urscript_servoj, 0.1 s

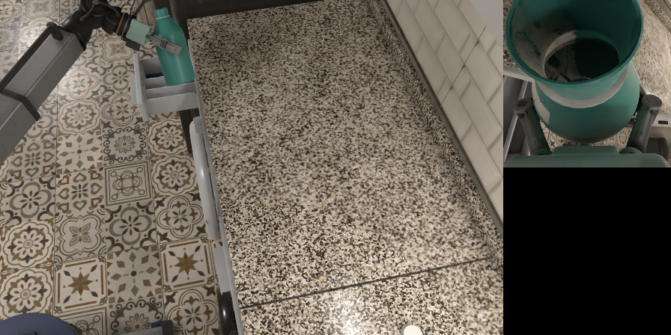R joints -55 93 183 183 -59 -76 33, 715 614 1002, 83 -27 -49, 11 -78 62, 79. Torso joints 578. Base. Camera 736 -315 1902, 10 50 -86, 98 -20 0
servoj([-0.9567, 1.6252, 0.183, 0.183, -1.0286, -1.3347, 0.5841])
rq_move(44)
set_torso([0.578])
set_base([0.000, 0.000, 0.0000])

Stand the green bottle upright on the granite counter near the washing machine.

servoj([-0.9000, 1.6591, 0.183, 0.183, -0.8975, -1.2092, 0.6237])
rq_move(61)
